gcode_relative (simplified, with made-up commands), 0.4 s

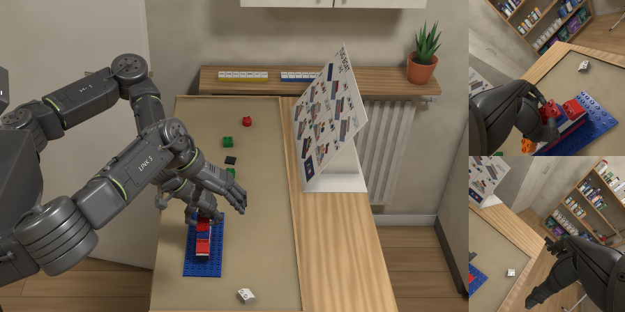R 537 -10 331, 0 0 -100, 100 0 0, 81, tips 13 -10 103, 18 89 104, 3 90 105, -11 90 102, -24 88 86. L 498 136 112, 0 0 -100, -100 4 0, 17, tips 14 -18 91, 14 -58 91, 5 -38 52, -9 -35 47, -18 -35 43. Base. Camera 563 -879 1172, 1 77 -64, 100 0 1

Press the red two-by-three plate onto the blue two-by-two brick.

T2 G91 G1 X-0.1 Y0.7 Z-7.8 A0.0 B0.0 C0.0 S1.3
T2 M100 (thumb) -0.3 0.0 -1.1
T2 M100 (index) -0.1 -0.4 1.2
